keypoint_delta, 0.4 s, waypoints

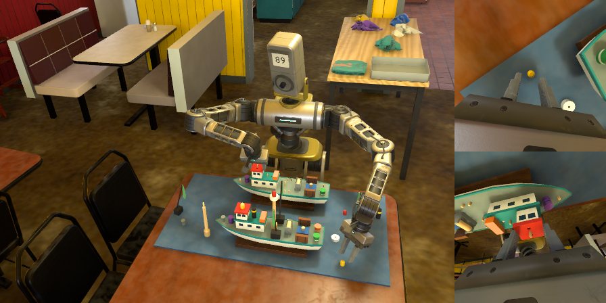R 64 1031 1452, 13 88 46, -96 0 26, 51. L 361 1157 1044, -31 94 -16, -47 0 88, 36. Base. Camera 1212, -4 55 84, 100 6 0

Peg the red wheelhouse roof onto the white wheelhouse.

R499503500516500495487501503 L497508499 B500500500
